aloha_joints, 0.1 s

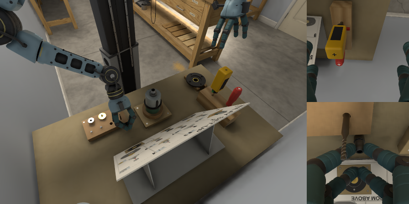R joints 2 53 -65 102 -13 -52 7, 337 -276 869, 51 -13 -85, 25 97 0, 7, tips 19 -9 131, 19 14 131, -19 6 130, -19 -6 130. L joints 55 60 -74 128 53 -79 -31, 426 184 1122, 30 -5 -95, 15 99 0, 112, tips 19 66 131, 19 -66 131, -19 -66 131, -19 66 131. Torso joints 945. Base. Camera 631 -408 1442, -43 42 -80, 67 74 2
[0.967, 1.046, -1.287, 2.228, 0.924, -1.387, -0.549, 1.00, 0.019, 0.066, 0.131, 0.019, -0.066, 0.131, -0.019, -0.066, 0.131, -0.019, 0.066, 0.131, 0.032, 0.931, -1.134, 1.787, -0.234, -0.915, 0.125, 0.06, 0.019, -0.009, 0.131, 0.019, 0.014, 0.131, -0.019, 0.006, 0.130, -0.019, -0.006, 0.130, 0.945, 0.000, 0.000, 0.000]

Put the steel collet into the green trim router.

[0.967, 1.045, -1.287, 2.228, 0.924, -1.387, -0.549, 1.00, 0.019, 0.066, 0.131, 0.019, -0.066, 0.131, -0.019, -0.066, 0.131, -0.019, 0.066, 0.131, 0.032, 0.964, -1.126, 1.845, -0.212, -0.943, 0.112, 0.00, 0.019, -0.002, 0.128, 0.019, 0.002, 0.127, -0.019, -0.002, 0.127, -0.019, 0.002, 0.127, 0.945, 0.000, 0.000, 0.000]
